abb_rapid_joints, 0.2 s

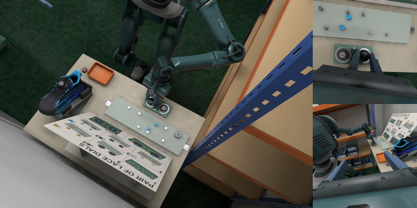R joints 2 48 25 121 -50 87 -50, 325 -237 247, 6 97 -22, 100 -6 2, 110. L joints 35 59 -39 119 -126 83 37, 461 279 41, 39 -6 -92, -14 -99 0, 28. Torso joints 386. Base. Camera 778 473 1015, -30 -16 -94, -50 87 1
T_ROB_R: MoveAbsJ [1.5,48.0,25.0,120.9,-49.9,87.5,-49.9], vmax, fine, tool0;
T_ROB_R: g_MoveTo 110.0;
T_ROB_L: MoveAbsJ [34.6,59.0,-39.1,118.9,-126.5,82.8,37.2], vmax, fine, tool0;
T_ROB_L: g_MoveTo 28.5;
Set_torso [386.0];
Set_base [0.0,0.0,0.0];

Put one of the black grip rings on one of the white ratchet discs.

T_ROB_R: MoveAbsJ [1.7,48.1,24.8,120.8,-49.9,87.4,-49.9], vmax, fine, tool0;
T_ROB_L: MoveAbsJ [33.6,59.1,-39.5,118.5,-127.2,81.7,37.0], vmax, fine, tool0;
T_ROB_L: g_MoveTo 23.6;
Set_base [0.0,0.2,0.0];
